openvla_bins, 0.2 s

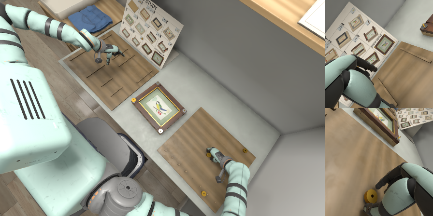R 257 256 829, -9 36 93, -38 -87 30, 20, tips 12 16 105, 12 62 105, 6 36 63. L -256 -268 839, -8 35 93, -80 54 -27, 60, tips 13 10 103, 13 -89 104, 5 -36 62. Base. Camera 871, 8 -35 -93

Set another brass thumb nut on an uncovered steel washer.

128 130 132 129 129 127 55 128 130 128 128 126 128 128 128 128 128 128 128 128 128 128 191 128 128 128 128 128 128 128 128 128 128 128 128
